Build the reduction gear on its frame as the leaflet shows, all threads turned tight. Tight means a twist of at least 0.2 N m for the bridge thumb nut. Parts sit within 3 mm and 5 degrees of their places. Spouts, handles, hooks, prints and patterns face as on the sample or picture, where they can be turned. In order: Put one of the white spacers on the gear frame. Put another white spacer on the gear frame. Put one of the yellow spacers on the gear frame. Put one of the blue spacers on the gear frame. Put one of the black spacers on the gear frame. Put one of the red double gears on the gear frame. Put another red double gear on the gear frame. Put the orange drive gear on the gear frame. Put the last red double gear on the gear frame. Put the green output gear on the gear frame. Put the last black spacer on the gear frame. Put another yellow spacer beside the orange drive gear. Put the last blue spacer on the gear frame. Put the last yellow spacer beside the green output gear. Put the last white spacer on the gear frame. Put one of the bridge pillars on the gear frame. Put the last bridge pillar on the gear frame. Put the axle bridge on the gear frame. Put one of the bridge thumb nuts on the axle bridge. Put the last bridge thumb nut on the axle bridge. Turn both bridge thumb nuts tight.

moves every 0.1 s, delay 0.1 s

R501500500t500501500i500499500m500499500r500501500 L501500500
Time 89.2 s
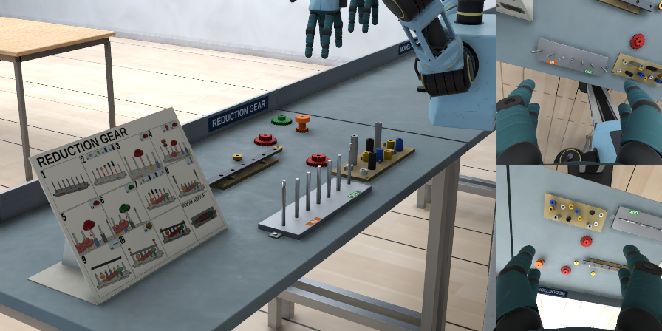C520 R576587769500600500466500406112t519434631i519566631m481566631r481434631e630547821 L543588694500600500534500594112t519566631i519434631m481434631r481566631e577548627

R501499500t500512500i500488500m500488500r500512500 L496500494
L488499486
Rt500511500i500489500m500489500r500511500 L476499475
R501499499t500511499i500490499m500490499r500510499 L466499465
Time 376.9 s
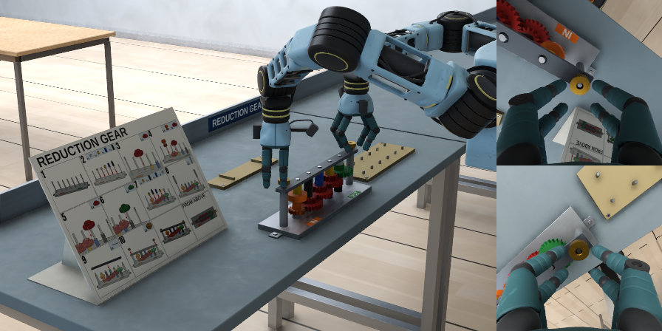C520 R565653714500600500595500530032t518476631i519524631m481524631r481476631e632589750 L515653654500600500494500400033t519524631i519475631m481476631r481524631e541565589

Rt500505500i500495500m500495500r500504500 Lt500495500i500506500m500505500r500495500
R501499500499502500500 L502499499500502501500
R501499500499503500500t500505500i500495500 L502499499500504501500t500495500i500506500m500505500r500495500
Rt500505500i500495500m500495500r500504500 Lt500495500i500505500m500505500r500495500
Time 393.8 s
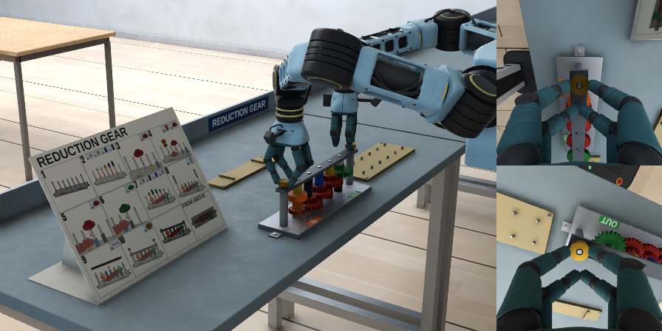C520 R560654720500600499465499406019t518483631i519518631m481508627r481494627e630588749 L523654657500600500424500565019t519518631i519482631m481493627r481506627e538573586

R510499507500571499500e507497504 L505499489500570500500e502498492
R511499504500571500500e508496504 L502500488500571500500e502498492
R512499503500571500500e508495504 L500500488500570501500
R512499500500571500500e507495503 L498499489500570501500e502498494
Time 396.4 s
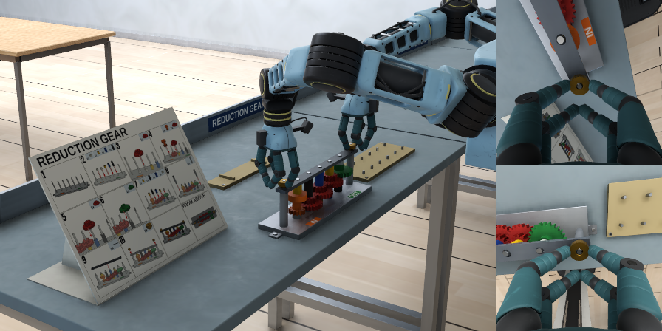C520 R568654715500600500563500578019t518483631i519518631m481508627r481494627e634580749 L515654651500600500554500416019t519518631i519483631m481493627r481506627e538573582

R504499504500473500500t500498500i500502500m500502500r500498500 L504499497500473500500t500502500i500498500m500498500r500502500
R505499507500451501500t500496500i500504500m500505500r500496500e505505504 L507499495500451500500t500504500i500496500m500496500r500504500
R504500510500436501500t500494500i500507500m500510502r500489502e506506505 L510500494500436500500t500506500i500494500m500490502r500511502
R502500511500431501500t500494500m500511503r500487503e505506504 L511499495500431500500t500506500i500495500m500488503r500513503
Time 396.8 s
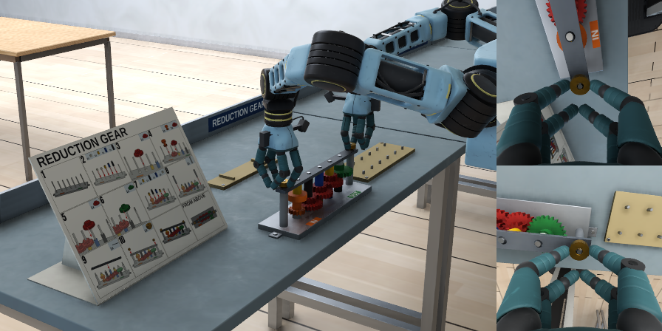C520 R568654717500600500539500592024t518480631i519520631m481509627r481492627e635581750 L516654650500600500575500434024t519521631i519481631m481491628r481508628e539572581

R500500511500430500500t500498500i500502500m500510503r500488503e503506503 L512499497500430500500t500502500i500497500m500489503r500512503
R498500510500429500500m500508502r500492502e501507502 L512500499500430500500m500492502r500508502
R496499509500429500500r500495501e499507501 L512500502500430500500m500495501r500505501
R494499508500429500500r500497501e497508500 L511499504500430500500t500499500
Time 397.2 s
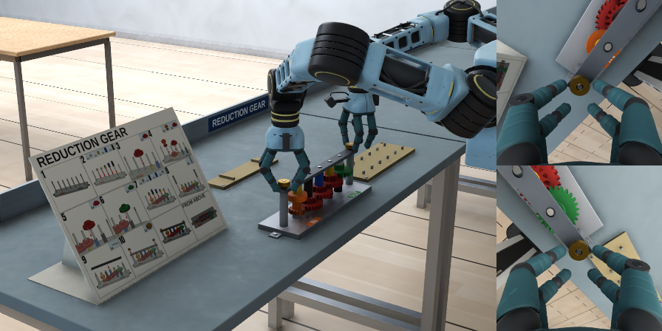C520 R568654720500600500456500590033t518476631i519525631m481521630r481480630e637583752 L520654649500600500599500512033t519525631i519476631m481479631r481521631e540569581

R492500506500429500500e494507498 L510499507500430500500m500498500r500502500
R490500504500429501500e492507497 L509499508500430500500e502491513
R490500501500429501500r500499500e491506496 L506499510500430500500e500497512
R490499499500429501500e491506495 L504499510500429500500e497503510
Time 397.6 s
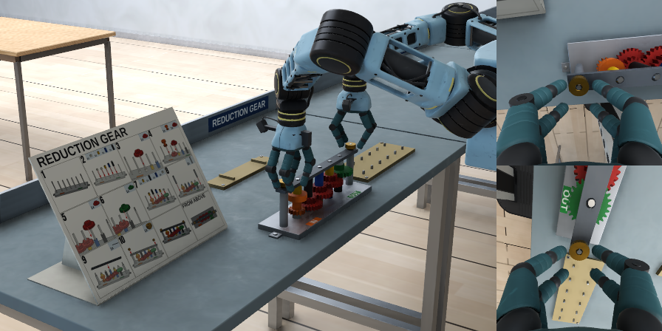C520 R565654723500600499403500524032t518476631i519524631m481523631r481477631e635585751 L523654651500600500555500583032t519524631i519476631m481477631r481524631e541564585

R490499496500429500500e490506495 L502500510500429500500e497504510
R491499494500429500500e489505494 L500500510500430500500e496504510
R493500492500430500500e490505495 L497500510501430500500e497503510
R495500491500430501500e492504495 L495499509501430500500e498502511
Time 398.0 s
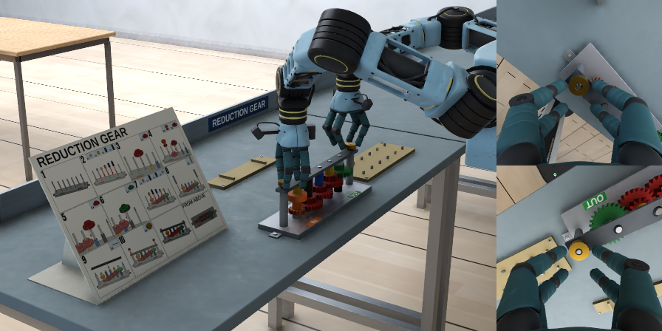C520 R561654722500600499419500441032t518476631i519524631m481523631r481476631e632587750 L524654655500600500472500596032t519524631i519476631m481476631r481524631e541565588

R497500490500430501500e493504496 L493499507500430500500e498504509
R499499489500429501500e494504497 L492499506500430500500e498503509
R501499488500429501500e496504497 L491499504500430500500e497505506
R503499489500429501500e497503499 L490499501500430501500e498503505
